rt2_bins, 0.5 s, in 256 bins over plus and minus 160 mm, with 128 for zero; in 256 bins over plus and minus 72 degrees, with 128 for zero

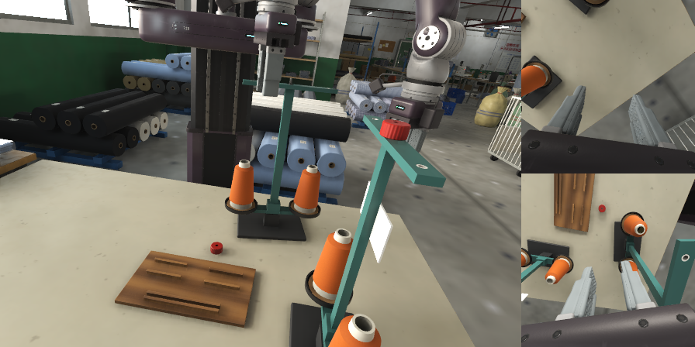R 382 79 381, -1 0 -100, -99 -12 1, 36. L 436 356 269, 0 -1 -100, -40 92 -1, 60. Base. Camera 939 -12 460, -90 16 -42, 12 99 10

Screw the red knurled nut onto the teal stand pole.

0 133 106 37 128 128 142 120 128 128 128 128 128 128 93 128 128 128
